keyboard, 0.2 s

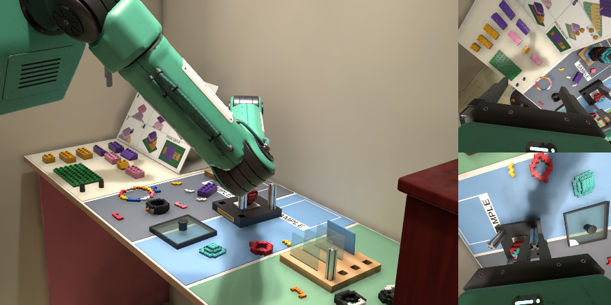R 49 608 1432, 0 100 0, -83 0 -56, 15. L -289 418 1751, 1 100 0, 95 0 -30, 110. Base. Camera 709, 1 34 94, 100 -2 0

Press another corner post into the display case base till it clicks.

R> f4 s1 k1 x15
